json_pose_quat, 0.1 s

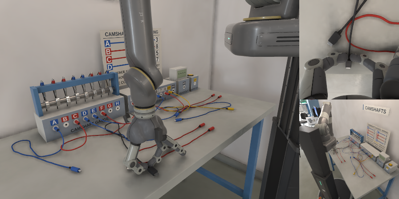R 381 205 857, 0 0 -100, -59 -81 0, 4, tips 0 -15 158, 30 125 157, 0 12 160, -30 125 157. Base. Camera 230 698 1255, 25 -91 -33, -97 -25 -4
{"arm": {"position": [0.381, 0.205, 0.857], "rotation": [0.000, -0.951, 0.311, 0.002], "gripper": 0.004, "thumb": [0.000, -0.015, 0.158], "index": [0.030, 0.125, 0.157], "middle": [0.000, 0.012, 0.160], "ring": [-0.030, 0.125, 0.157]}, "base": [0.000, 0.000, 0.000]}

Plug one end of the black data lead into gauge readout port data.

{"arm": {"position": [0.382, 0.205, 0.858], "gripper": 0.000, "thumb": [0.000, -0.011, 0.158], "middle": [0.000, 0.007, 0.160], "ring": [-0.030, 0.124, 0.158]}}
